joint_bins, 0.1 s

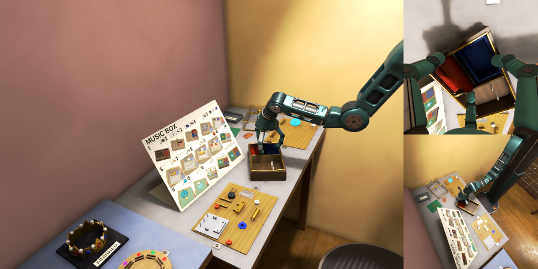R joints -17 20 84 -26 -73 -139, 539 89 61, 0 -1 -100, -92 39 -1, 89, tips 0 -57 153, 41 24 152, -46 27 153. Torso joints 763. Base. Camera -16 1024 734, 63 -61 -48, -73 -67 -10

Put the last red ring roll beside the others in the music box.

128 128 128 128 128 128 156 128 127 128 129 128 128 127 129 128 128 128 128 128
